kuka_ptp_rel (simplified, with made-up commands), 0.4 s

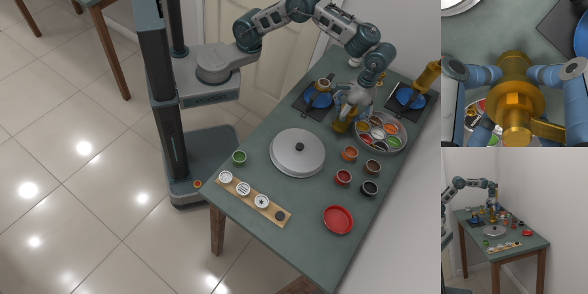R joints -14 69 39 70 0 71 -88, 493 -350 105, 0 0 -100, 84 54 0, 45, tips 0 -32 156, 32 0 157, 0 32 157, -32 0 156. Torso joints 590. Base. Camera -151 -918 959, 14 52 -84, 97 -24 2

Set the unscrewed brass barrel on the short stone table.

PTP_REL {A1 -0.34, A2 0.32, A3 1.26, A4 1.12, A5 0.27, A6 -2.13, A7 -0.16}
GRIP(30.5)
